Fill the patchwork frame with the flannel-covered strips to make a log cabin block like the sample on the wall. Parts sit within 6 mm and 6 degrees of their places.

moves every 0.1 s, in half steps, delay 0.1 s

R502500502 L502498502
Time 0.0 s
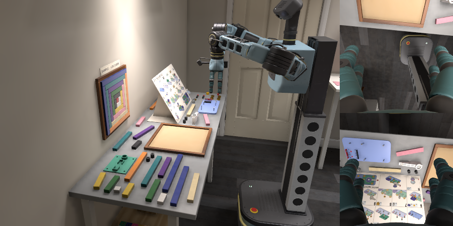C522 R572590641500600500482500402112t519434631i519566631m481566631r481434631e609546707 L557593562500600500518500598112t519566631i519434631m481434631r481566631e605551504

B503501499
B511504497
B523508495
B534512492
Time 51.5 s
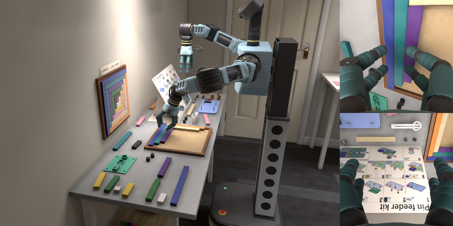C522 R526590642500600500475500403112t519434631i519566631m481566631r481434631e568547705 L493649576466594510590535476028t518522631i519478631m481478631r481522631e540569506

L396496605528500485500
L406496615537500480500
L417496624543500479500
L433498631536500484500
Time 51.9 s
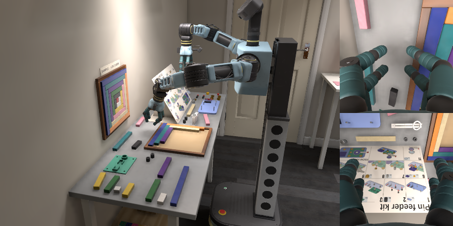C522 R526590642500600500475500403112t519434631i519566631m481566631r481434631e568547705 L475648593474594521593531480029t518523631i519478631m481478631r481522631e529569521

L444500637525500492500e465534619
L460506624
L474516598
L488528561502500502500
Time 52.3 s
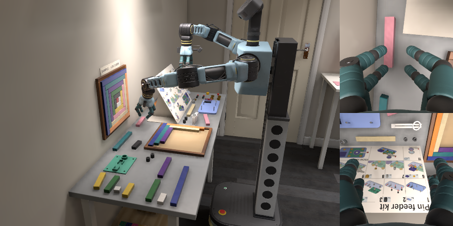C522 R526590642500600500475500403112t519434631i519566631m481566631r481434631e568546705 L464648616481591536595526484029t518523631i519478631m481478631r481522631e523575541

L497536529
L499532508
L502520500
hold
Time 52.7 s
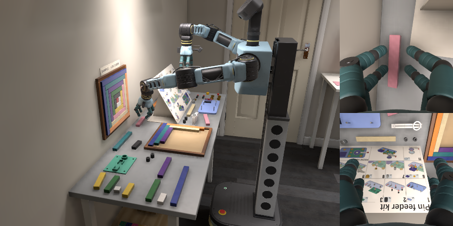C522 R526590642500600500475500403112t519434631i519566631m481566631r481434631e568546705 L462653624481591537595526484029t518523631i519478631m481478631r481522631e522580550

hold
hold
L498498502
L493500505
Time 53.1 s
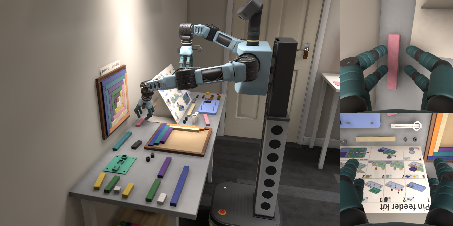C522 R526590642500600500475500403112t519434631i519566631m481566631r481434631e568547705 L462654624481591537595526485029t518523631i519478631m481478631r481522631e522580550

L489510508
L487520506
L493526505
L498528502
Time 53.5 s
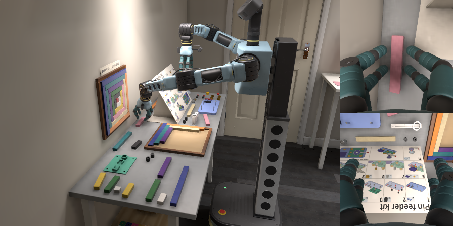C522 R526590642500600500475500403112t519434631i519566631m481566631r481434631e568547705 L460657625481591537595526484029t518523631i519478631m481478631r481522631e523582553

hold
L502508498
hold
L502502500r500501500
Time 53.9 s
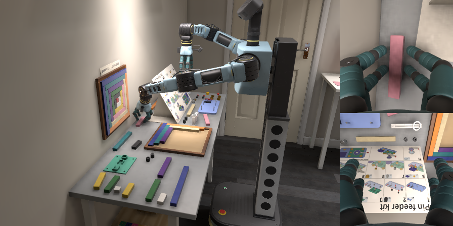C522 R526590642500600500475500403112t519434631i519566631m481566631r481434631e568546705 L460660625481591537595526485029t518523631i519478631m481478631r481522631e523585555

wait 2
Lt500496500i500505500m500505500r500497500
L502500500
Lt500496500i500505500m500505500r500496500
L502498500t500496500i500504500m500499500r500497501
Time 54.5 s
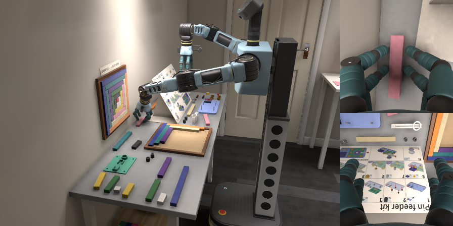C522 R526590642500600500475500403112t519434631i519566631m481566631r481434631e568547705 L460660625481591537595526485023t518520631i519481631m481481631r481520630e523585555

Lt500496500m500499500r500497501
Lt500499499i500503498m500505498r500497499
Lt500498499i500505498m500508498r500495498
Lt500497499i500506498m500510498r500494498
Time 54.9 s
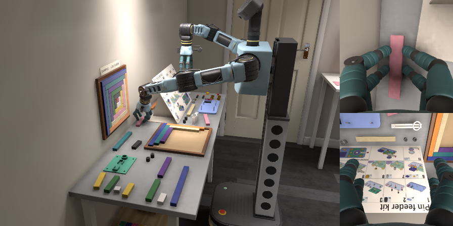C522 R526590642500600500475500403112t519434631i519566631m481566631r481434631e568547705 L460660625481591537595526485014t518516630i519485630m481481631r481517631e523585555

hold
hold
hold
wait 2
L504494499
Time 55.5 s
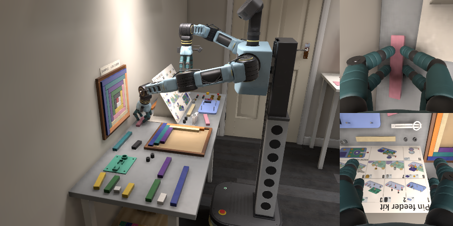C522 R526590642500600500475500403112t519434631i519566631m481566631r481434631e568547705 L459660625481591537595527485006t518513630i519490629m481483631r481518631e523585555

L504484499
L504456497
L505430493500502500500t500499500i500501500m500507498r500494498e493458481
L516426477500514500500t500502501i500494502m500496501r500501501
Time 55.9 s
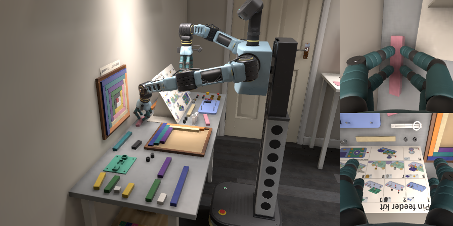C522 R526590642500600500475500403112t519434631i519566631m481566631r481434631e568547705 L460656625481591537595527485006t518513630i519490629m481489630r481513630e523583554

L531442454500530500500m500495502r500503502
L547466421500550502500t500502501i500495502
L559484393502566502500
L568494377502576502500r500501500
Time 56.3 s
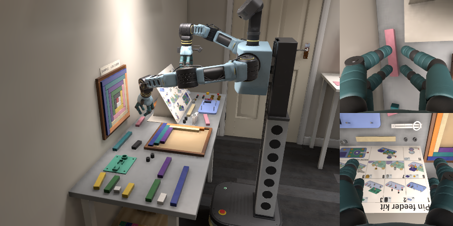C522 R526590642500600500475500403112t519434631i519566631m481566631r481434631e568546705 L465646616487591540590528466013t518515631i519485631m481486631r481514631e523577543

L576498376502580502500
L586500386502582502500
L597500400502584502500e538500423
L608500421504584501500e536494435
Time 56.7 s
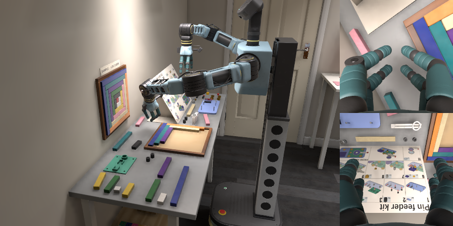C522 R526590642500600500475500403112t519434631i519566631m481566631r481434631e568546705 L479646596505590543564530430014t518515631i519485631m481485631r481515631e529578522

L622500439504584499500e537496443
L633500457504582499500e533500454
L643500470502582498500e528498463
L640498478504580497500
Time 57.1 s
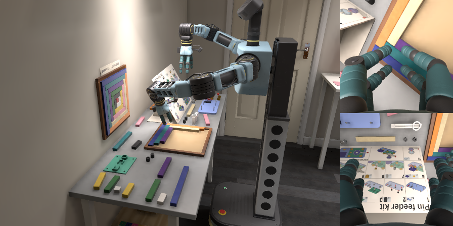C522 R526590642500600500475500403112t519434631i519566631m481566631r481434631e568547705 L500646585524589538523533408014t518515631i519485631m481485631r481515631e536577511

L631500482504574497500
L601512485502558498500
L569524488502540498500
L537530494
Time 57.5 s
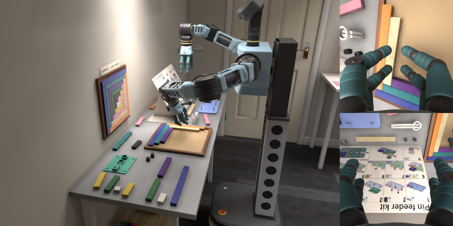C522 R526590642500600500475500403112t519434631i519566631m481566631r481434631e568547705 L521647582537589527486534407014t518515631i519485631m481485631r481515631e541577506

L518528497500510498500
L506520499
hold
hold
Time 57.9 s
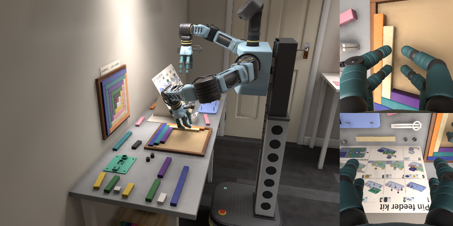C522 R526590642500600500475500403112t519434631i519566631m481566631r481434631e568547705 L524652581540588524480534408014t518515631i519485631m481485631r481515631e540579506

hold
hold
L502486502t500507500i500493500m500492500r500507500
L498474502500498500500
L487472508500490498500t500506500
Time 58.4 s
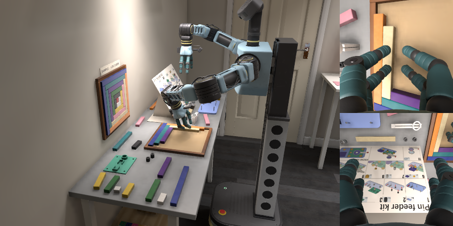C522 R526590642500600500475500403112t519434631i519566631m481566631r481434631e568547705 L524651581540588524480534408020t518518631i519482631m481482631r481518631e540579506

L470480513499478496500
L439488524497458494500
L410496533497440492500e475502531
L391498541498428488500e467502542
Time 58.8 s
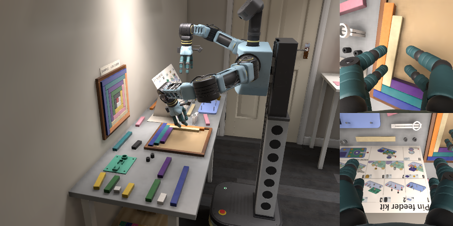C522 R526590642500600500475500403112t519434631i519566631m481566631r481434631e568547705 L517648584538588529496533406028t518522631i519478631m481478631r481522631e539578507

L384498544498422488500
L384498548500420488500
L389498553502418489500
L395500564504418489500
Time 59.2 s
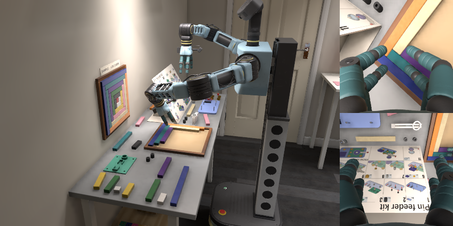C522 R526590642500600500475500403112t519434631i519566631m481566631r481434631e568547705 L496648592528585544541531414028t518522631i519478631m481477631r481522631e534579515

L401500574504418489500
L407500583507418491500e472506560
L412498590509418492500e474502561
L416498593509418492500e476500565
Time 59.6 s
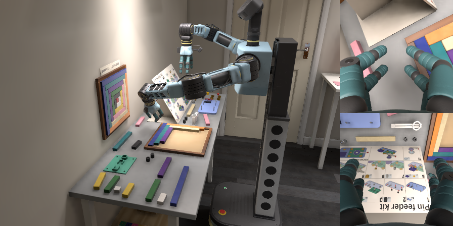C522 R526590642500600500475500403112t519434631i519566631m481566631r481434631e568547705 L478648605510582556578528444028t518522631i519478631m481477631r481522631e529582524

L423500594509422494500e477500571
L432502580510432496500e481502566
L448506564508448499500e487504557
L468520538506466501500e493510542
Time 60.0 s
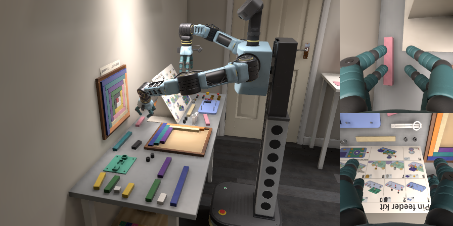C522 R526590642500600500475500403112t519434631i519566631m481566631r481434631e568547705 L464648620488580559595526485028t518522631i519478631m481477631r481522631e525581536

L487530516
L497526505
hold
hold
